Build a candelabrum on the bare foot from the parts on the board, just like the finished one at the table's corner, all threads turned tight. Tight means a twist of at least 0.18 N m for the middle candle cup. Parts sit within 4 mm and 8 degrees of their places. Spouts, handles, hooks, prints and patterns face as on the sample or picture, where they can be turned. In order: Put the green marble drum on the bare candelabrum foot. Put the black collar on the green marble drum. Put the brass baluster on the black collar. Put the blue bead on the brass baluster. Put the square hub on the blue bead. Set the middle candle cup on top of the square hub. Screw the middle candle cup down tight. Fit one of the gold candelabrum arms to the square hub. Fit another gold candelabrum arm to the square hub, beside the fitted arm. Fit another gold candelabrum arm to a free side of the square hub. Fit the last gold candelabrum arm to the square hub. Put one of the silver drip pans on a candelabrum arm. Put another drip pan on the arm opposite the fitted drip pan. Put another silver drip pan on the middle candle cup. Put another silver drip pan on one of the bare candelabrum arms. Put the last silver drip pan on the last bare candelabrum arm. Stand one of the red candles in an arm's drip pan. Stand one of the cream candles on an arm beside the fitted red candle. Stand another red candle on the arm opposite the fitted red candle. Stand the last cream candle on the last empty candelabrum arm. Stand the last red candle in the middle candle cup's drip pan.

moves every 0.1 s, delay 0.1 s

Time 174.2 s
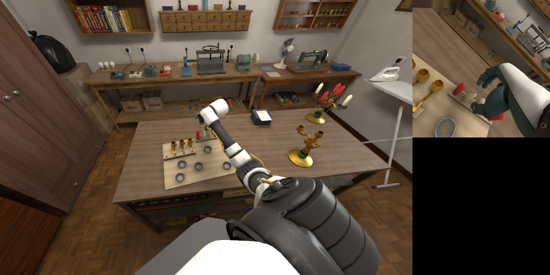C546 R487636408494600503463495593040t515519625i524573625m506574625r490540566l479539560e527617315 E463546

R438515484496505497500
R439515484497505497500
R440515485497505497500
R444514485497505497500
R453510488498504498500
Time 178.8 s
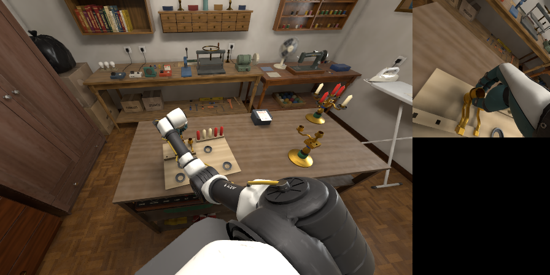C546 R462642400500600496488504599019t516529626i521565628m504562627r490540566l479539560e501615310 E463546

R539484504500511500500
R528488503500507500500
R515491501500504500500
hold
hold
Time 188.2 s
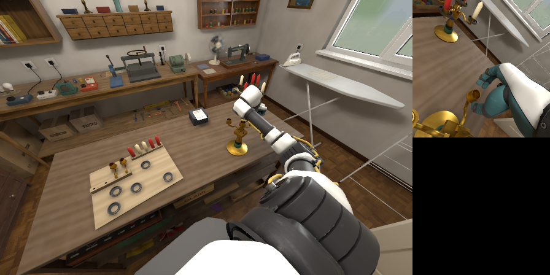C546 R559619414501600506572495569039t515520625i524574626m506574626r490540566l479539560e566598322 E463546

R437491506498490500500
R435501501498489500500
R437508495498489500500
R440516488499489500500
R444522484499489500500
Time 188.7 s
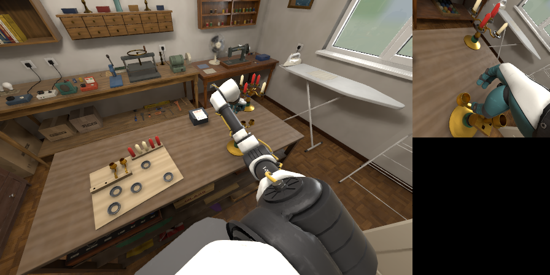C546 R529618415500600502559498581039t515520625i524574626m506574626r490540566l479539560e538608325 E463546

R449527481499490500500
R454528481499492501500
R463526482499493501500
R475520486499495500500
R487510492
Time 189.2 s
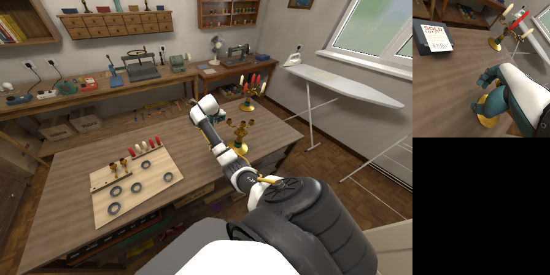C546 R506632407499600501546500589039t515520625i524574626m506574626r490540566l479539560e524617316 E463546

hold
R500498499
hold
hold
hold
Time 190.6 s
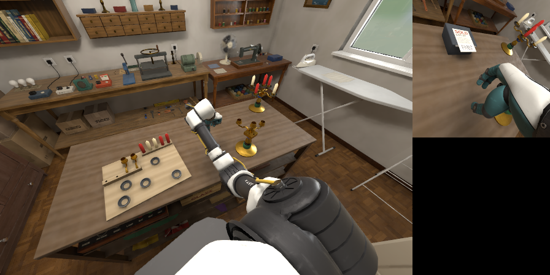C546 R503634405499600500545500589039t515520625i524574626m506574626r490540566l479539560e517617314 E463546

B510537569
B509534563
B507527552
B505519536
B502509518
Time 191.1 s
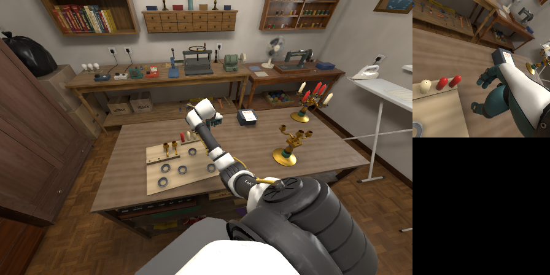C546 R505634405500600500545500589039t515520625i524574626m506574626r490540566l479539560e524617315 E463546

hold
hold
hold
hold
hold
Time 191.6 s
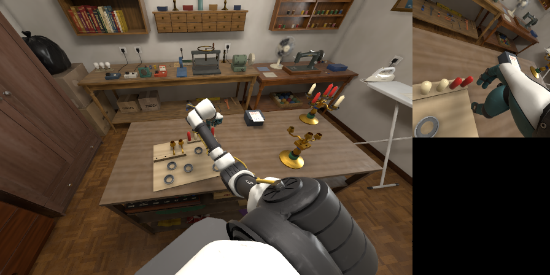C546 R504634406499600500545500589039t515520625i524574626m506574626r490540566l479539560e522617315 E463546

hold
hold
hold
hold
hold
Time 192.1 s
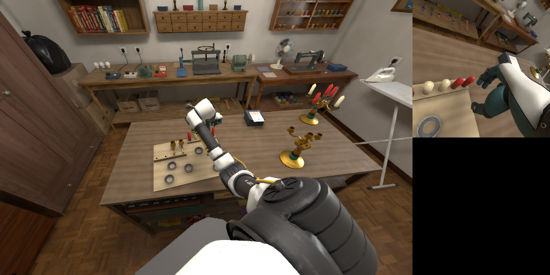C546 R504634406500600500545500589039t515520625i524574626m506574626r490540566l479539560e523617315 E463546

R484501497500497500500
R467504495499494500500
R451506492499492500500
R443506492499490500500
R439506491499489500500
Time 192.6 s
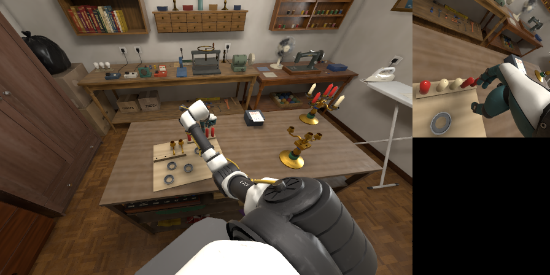C546 R490636404500600499537501593039t515520625i524574626m506574626r490540566l479539560e510617313 E463546

R439507492499489500500
R440509491499489500500
R440511492498489500500
R442513492498489500500
R446514492499490500500
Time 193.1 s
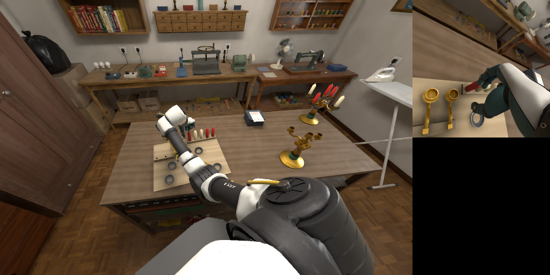C546 R461641401501600496519504598039t515520625i524574626m506574626r490540566l479539560e491610309 E463546

R457514493500492500500
R470511495500495500500
R485506497
hold
hold
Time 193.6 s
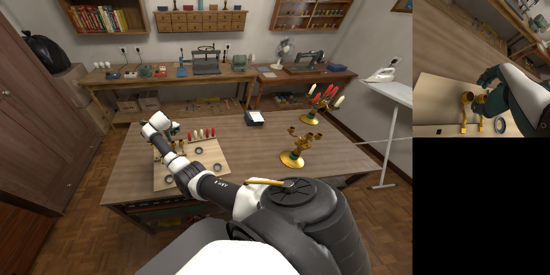C546 R445648398502600495509505599039t515520625i524574626m506574626r490540566l479539560e484606309 E463546

hold
hold
R500512498
R500524497500499500500
R501529496
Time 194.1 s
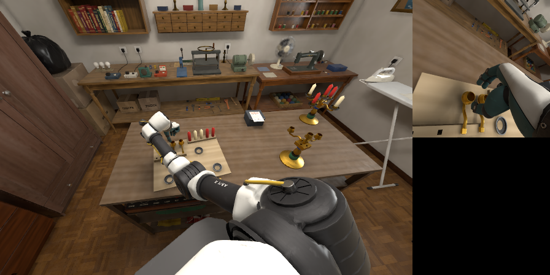C546 R444651398502600495509505599039t515520625i524574626m506574626r490540566l479539560e485607308 E463546

R501521497
R500512498
hold
hold
hold
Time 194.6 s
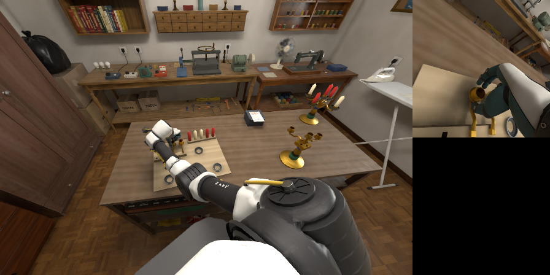C546 R445659398502600495508505600039t515520625i524574626m506574626r490540566l479539560e485607308 E463546

hold
Rt502515500i498491501m497490501
Ri498492501
Ri498491500m498489500
Rt501512498i499490499m500492499
Rt502517496i499487498m501491498
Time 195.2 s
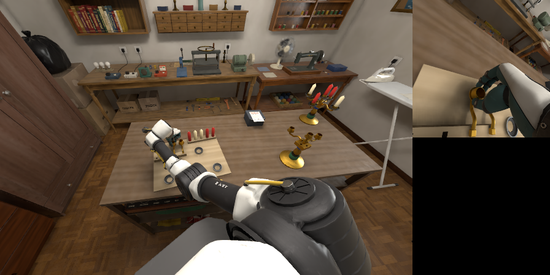C546 R444659398502600495508505600022t516529626i522567627m503564627r490540566l479539560e485607308 E463546

Rt502522493i499486497m501488496
Rt502525492i499486496
Rt501527492m501490497
Rt501529490
Rt501532489
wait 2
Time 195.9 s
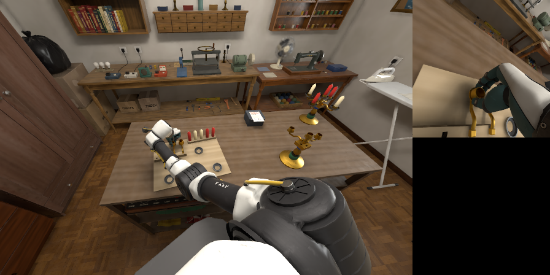C546 R445659398502600495508505600019t516530626i522565627m504563628r490540566l479539560e485607308 E463546

R500492500
R500485500
R499479501
R499477501
R499484500
hold
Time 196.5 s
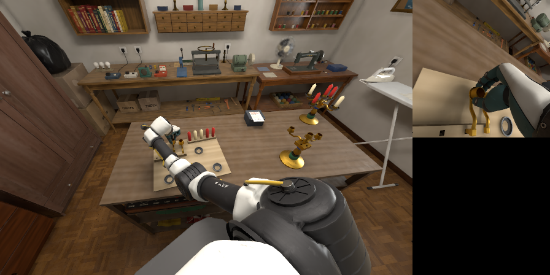C546 R445652398502600495508505600019t516531626i522566627m504564628r490540566l479539560e485607308 E463546

R500497498
hold
hold
R509493494501491500500
R518488489502482500500
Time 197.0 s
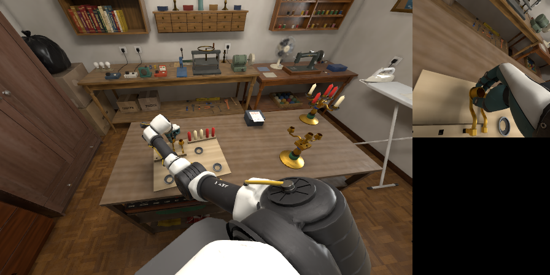C546 R445651398502600495508505600019t515531626i522566627m504564628r490540566l479539560e486608307 E463546

R528483484502474500500
R529482482502471500500
R526483485502474500500
R519487489501480500500
R510492494500489500500
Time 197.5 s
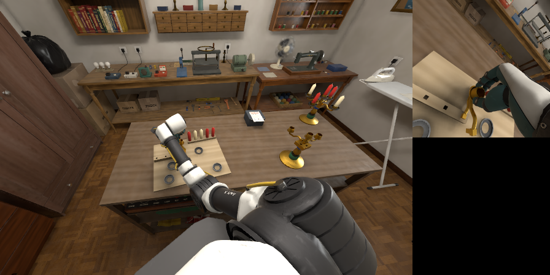C546 R457644392503600500466501594019t515531626i522566627m504564628r490540566l479539560e500620302 E463546

hold
hold
hold
hold
B499498498
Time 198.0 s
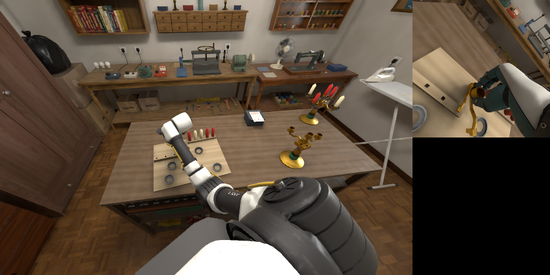C546 R459644391503600499460502592019t515531626i522566627m504564628r490540566l479539560e502621302 E463546

B498493494
B495486487
B492479479
R503498499500500500500 B489472472
B487466467
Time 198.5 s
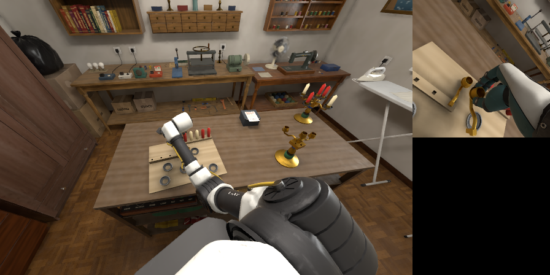C546 R460644391503600499460502592019t515531626i522566627m504564628r490540566l479539560e506621303 E463546

B484461463
B483458459
R500498499 B482456457
B482456456
B483457458
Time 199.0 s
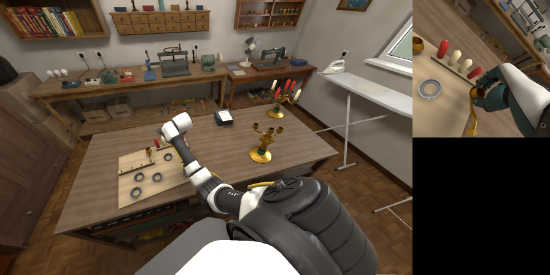C546 R459644391503600499460502592019t515531626i522566627m504564628r490540566l479539560e506621302 E463546

B484460460
B485463464
B487468469
B489473474
B492481481
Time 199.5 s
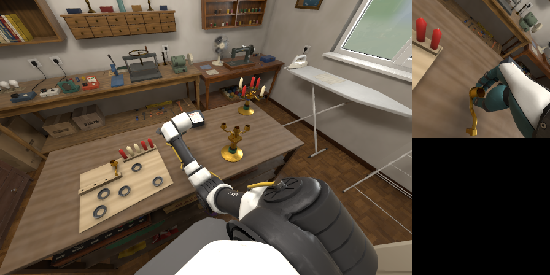C546 R458643390503600499460502592019t515531626i522566627m504564628r490540566l479539560e502621302 E463546

B496488488
hold
hold
hold
hold
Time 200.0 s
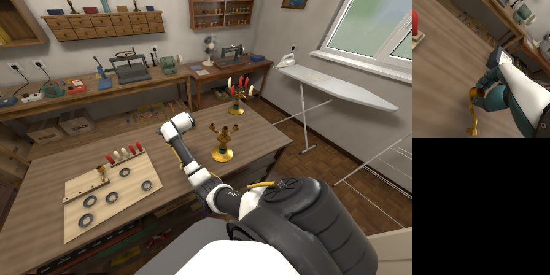C546 R458643390503600499460502592019t515531626i522566627m504564628r490540566l479539560e501621302 E463546

hold
hold
hold
hold
hold
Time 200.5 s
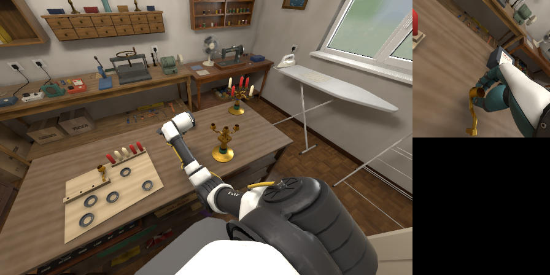C546 R459644391503600499460502592019t515531626i522566627m504564628r490540566l479539560e502621302 E463546

R508493493501491500500
R519488488501481500500
R531482484502472501500
R534480482502468502500
R536478480502465502500
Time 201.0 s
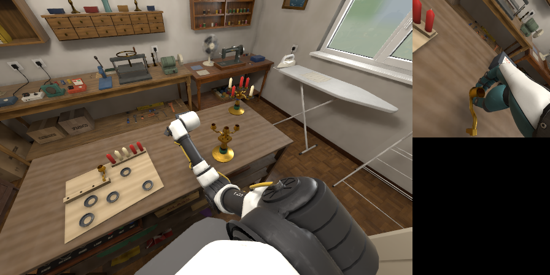C546 R467639387502600502437499578019t515531626i522566627m504564628r490540566l479539560e518624304 E463546

R535478480501464501500
R535478480501464501500
R535478479501463502500
R535479479500464502500
R536478479500464502500
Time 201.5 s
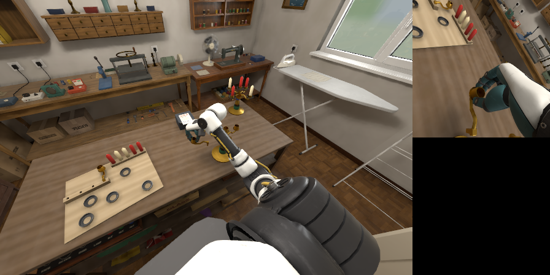C546 R484630377497600505404496527019t515531626i522566627m504564628r490540566l479539560e558612314 E463546

R535478480499465503500
R533479481499467503500
R527482484499472502500
R520486488499479502500
R511491493499488501500
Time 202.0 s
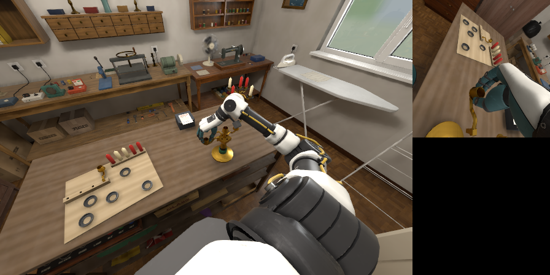C546 R499621369492600502404493473019t515531626i522566627m504564628r490540566l479539560e579586320 E463546

hold
R500498499500499500500
hold
hold
R504500504
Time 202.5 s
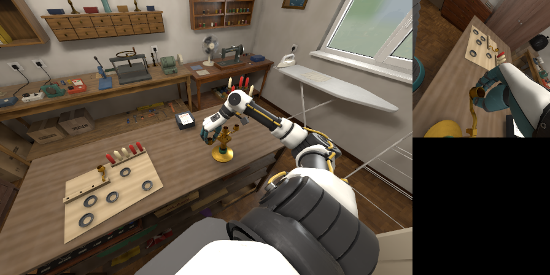C546 R501620368491600501406492467019t515531626i522566627m504564628r490540566l479539560e581584320 E463546

R508502508500500501500
R509503509
R507504507
R504503503
R501502500501501500500
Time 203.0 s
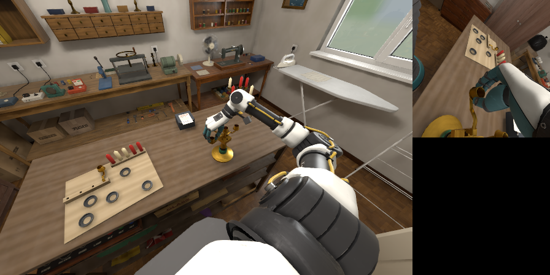C546 R505622371489599501406490467019t515531626i522566627m504564628r490540566l479539560e581584320 E463546

R499501499
R499501499
R499502499
R499504499
R499505499
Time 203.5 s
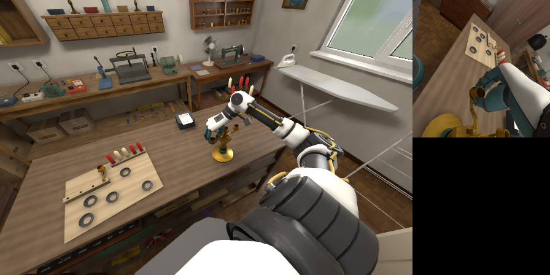C546 R505623371489599502406491467019t515531626i522566627m504564628r490540566l479539560e581584320 E463546

R499505499
R499505499
R499505499
R499504499
R499503499499500500500
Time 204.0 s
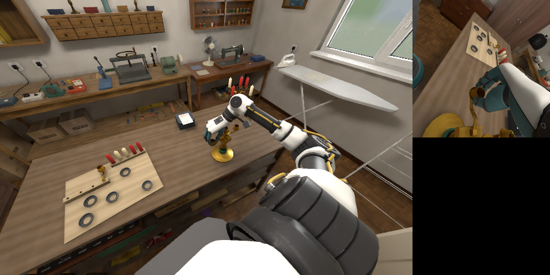C546 R505627371489599502406491467019t515531626i522566627m504564628r490540566l479539560e580587319 E463546

hold
R500500500
hold
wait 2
Rt499502499i499492498m500493498
Rt500499500i500499500m500499500
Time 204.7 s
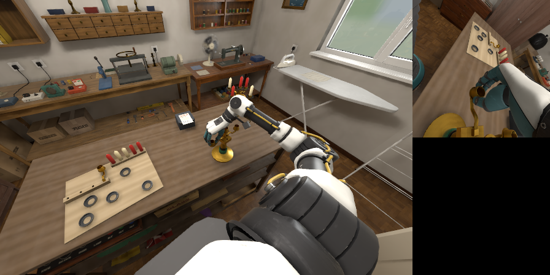C546 R505628371490599501406490468019t515532626i522567628m504565629r490540566l479539560e580587319 E463546

Rt500498500i500502500m500502500
Rt500497500i499504500m500504500
Rt500491499i499508498m500508498
R499498499t500490498i500508497m501510496
Rt500493499i502505497m502505497
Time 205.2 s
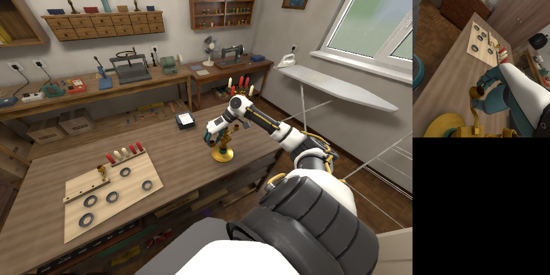C546 R505628371489599501406490468036t515523625i522575626m504573627r490540566l479539560e580587319 E463546

Rt500498500i502499499m502500499
Ri501496500m501497500
Rt500501500i500496501
hold
Ri500498500
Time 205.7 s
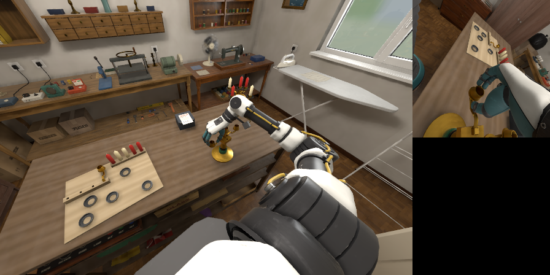C546 R505628371489599501406490468036t515522625i523573626m506573626r490540566l479539560e580587319 E463546

hold
hold
hold
R499499499
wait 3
R500487499t500498500i500502500m500501500
R498476500
R484475504
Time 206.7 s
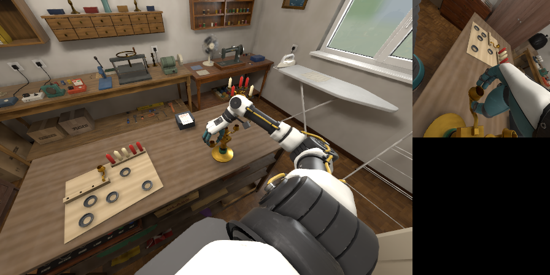C546 R505625371490599501406490468037t515521625i523573625m506573626r490540566l479539560e581585320 E463546

R467484508499501499500
R460492510498501498500
R464496509499501497500
R479498505500501498500
R492498500
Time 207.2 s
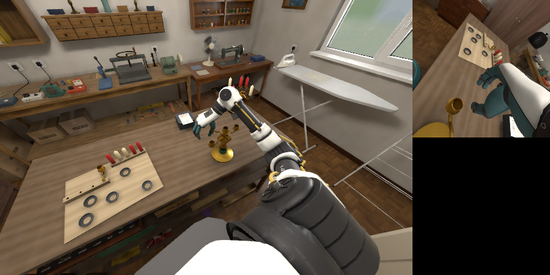C546 R491620375492600499405492469039t515520625i523574625m506574626r490540566l479539560e558601324 E463546

hold
hold
R500498499
B502502503
B507510515
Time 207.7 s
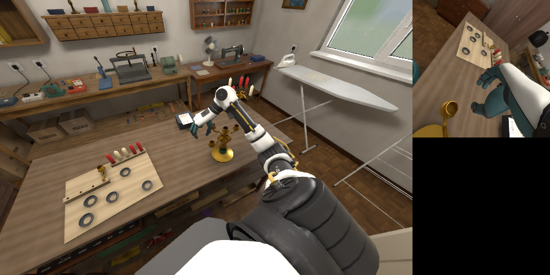C546 R491619376492600500405492469039t515520625i523574625m506574626r490540566l479539560e557601325 E463546

B516523532
B524536549
B530545562
B532550568
B533551570
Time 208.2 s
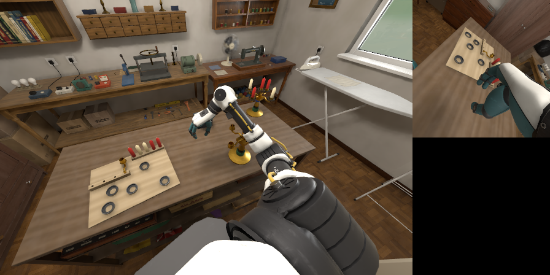C546 R489619375492600500405492469039t515520625i523574625m506574626r490540566l479539560e549602326 E463546

B530547564
B525538554
B518527539
B510515522
hold
